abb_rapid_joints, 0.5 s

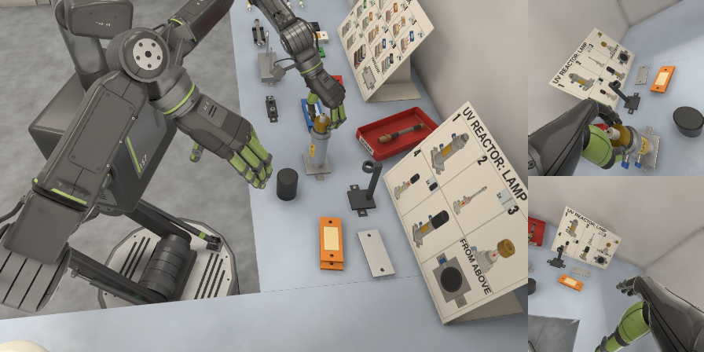R joints 142 46 -84 108 -75 103 -116, 359 -169 416, 0 0 -100, 100 0 0, 96, tips 15 -12 123, 21 106 124, 4 106 125, -13 107 122, -28 104 102. L joints 130 60 -123 117 88 -53 36, 471 219 170, 0 -1 -100, -93 38 0, 33, tips 15 -22 124, 24 -70 125, 6 -71 125, -10 -43 56, -22 -42 51. Torso joints 306. Base. Camera 524 -582 937, -16 60 -78, 97 25 0
T_ROB_R: MoveAbsJ [141.9,45.7,-83.6,107.6,-74.6,102.9,-115.8], vmax, fine, tool0;
T_ROB_R: g_MoveTo 96.0;
T_ROB_R: Set_thumb [14.9,-12.0,123.1];
T_ROB_R: Set_index [21.1,105.7,124.2];
T_ROB_R: Set_middle [3.9,106.3,125.3];
T_ROB_R: Set_ring [-12.5,106.7,121.6];
T_ROB_R: Set_little [-28.2,104.4,102.2];
T_ROB_L: MoveAbsJ [130.3,60.1,-122.9,117.0,87.9,-52.6,36.2], vmax, fine, tool0;
T_ROB_L: g_MoveTo 33.3;
T_ROB_L: Set_thumb [15.1,-22.2,124.2];
T_ROB_L: Set_index [24.3,-70.0,125.4];
T_ROB_L: Set_middle [6.3,-71.0,125.0];
T_ROB_L: Set_ring [-10.0,-42.6,55.7];
T_ROB_L: Set_little [-21.8,-41.9,51.0];
Set_torso [305.7];
Set_base [0.0,0.0,0.0];

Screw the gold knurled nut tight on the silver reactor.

T_ROB_R: MoveAbsJ [141.9,45.7,-83.7,107.6,-74.6,102.9,-115.8], vmax, fine, tool0;
T_ROB_L: MoveAbsJ [108.5,60.3,-100.0,97.9,121.7,-64.2,-37.3], vmax, fine, tool0;
T_ROB_L: g_MoveTo 18.6;
T_ROB_L: Set_thumb [16.2,-44.7,118.1];
T_ROB_L: Set_index [22.7,-58.1,122.5];
T_ROB_L: Set_middle [6.0,-59.5,121.2];
T_ROB_L: Set_ring [-10.5,-42.1,55.8];
T_ROB_L: Set_little [-21.2,-41.2,51.2];
